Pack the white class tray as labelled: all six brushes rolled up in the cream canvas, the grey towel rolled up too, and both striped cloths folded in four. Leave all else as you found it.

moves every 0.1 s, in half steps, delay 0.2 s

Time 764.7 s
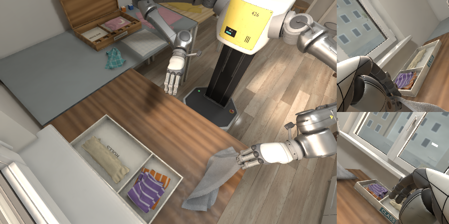C556 R514648378493588454471454416059t512513634i525588635m506589635r488589631e470596491 L574650298458591494590542513000t517457634i524441635m506441634r489445632e691603351

Lt501489496
Lt501489496
Lt501489496
Lt501489496
Lt501489496
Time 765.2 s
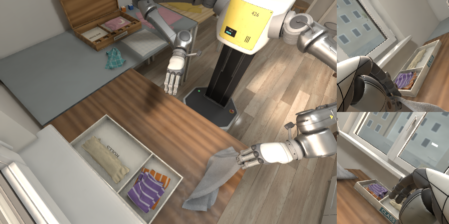C556 R514648378493588454471454416059t512513634i525588635m506589635r488589631e470596491 L574650298458591494590542513000t517457634i524441635m506441634r489445632e691603351

Lt501489496
L498492506t501489496
L493480508501498498500t501489496
L489468513499494496500t501489496
L487464515499492496500t501489496
L487464515501492496500t501488496
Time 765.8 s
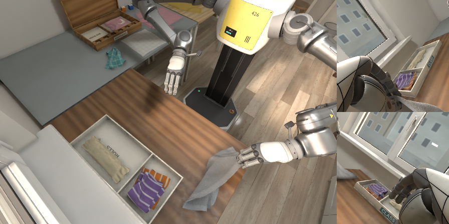C556 R514648378493588454471454416059t512513634i525588635m506589635r488589631e470596491 L573648299459591494590541515000t517457634i524441635m506441634r489445632e691600350

L486466517501494496500t501488496
L484468516499494496500t501488496e487478496
L484468516499494496500t501488496
L484468516501494496500t501488496
L486470518501494498500t501488496
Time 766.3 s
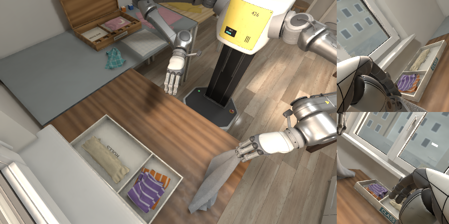C556 R514648378493588454471454416059t512513634i525588635m506589635r488589631e470596491 L570639302464593491590537521000t517457634i525441635m506441635r489445632e689593350

L486472518501494498500t501488496
L484472518501494498500t501488496
L483474520501494498500t501488496r500501500
L483474520501492498500t501488496
L483476520500494500500t501488496
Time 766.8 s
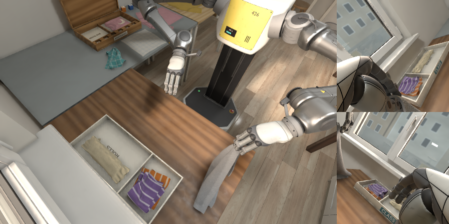C556 R514648378493588454471454416059t512513634i525588635m506589635r488589631e470596491 L566632306466594490590535526000t517456634i525441635m506441635r489445632e687591350

L481478521500494500500t501488496
L483478520500494500500t501488496
L482478522498494499500t501488496
L481478521498494499500t501488496
L481478521500494500500t501488496
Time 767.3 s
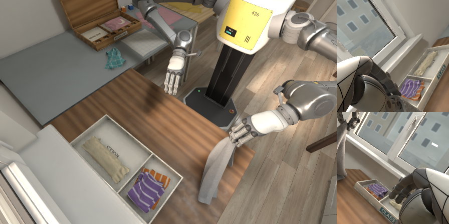C556 R514648378493588454471454416059t512513634i525588635m506589635r488589631e470596491 L561626310468594489588534532000t517456634i525441635m506441635r489446632e685591349

L480480523499494502500t501488496
L479480525499494502500t501488496
L479482525500494500500t501488496
L479480525500494500500t501488495
L479482525500494500500t501488495
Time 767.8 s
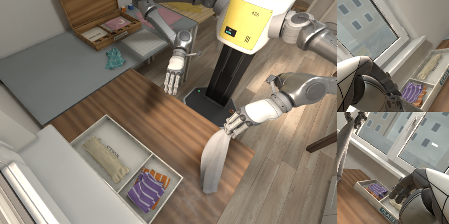C556 R514648378493588454471454416059t512513634i525588635m506589635r488589631e470596491 L555621316468594486586535537000t517456634i525441635m506441635r489446632e680592347

L477482524500494500500t501488496e473498493
L477484526500494500500t501488496e473498493
L477484526500494500500t501488496m500503499e466498493
L476486528500494500500t501488496
L476486528500494500500t501488496
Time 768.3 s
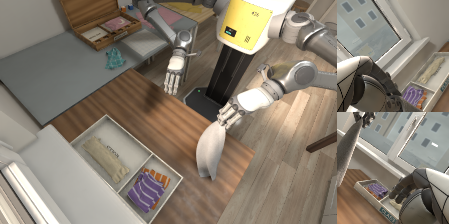C556 R514648378493588454471454416059t512513634i525588635m506589635r488589631e470596491 L549617322469594485584534542000t517456634i525441635m506441635r489446632e674591346

L476486528500494500500t501488496
L476488528500494500500t501488496
L479488525t501488496
L489492515498498499500t501488495
Lt501488495i499509497
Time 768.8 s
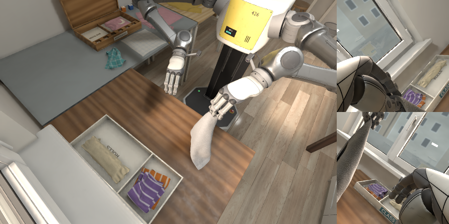C556 R514648378493588454471454416059t512513634i525588635m506589635r488589631e470596491 L543614328470594483581534547000t517456634i525441635m507441635r489446632e666591344

L501498503500500500500t501488495
Lt501488496
Lt501488496m500503499
Lt501488496
Lt501488496
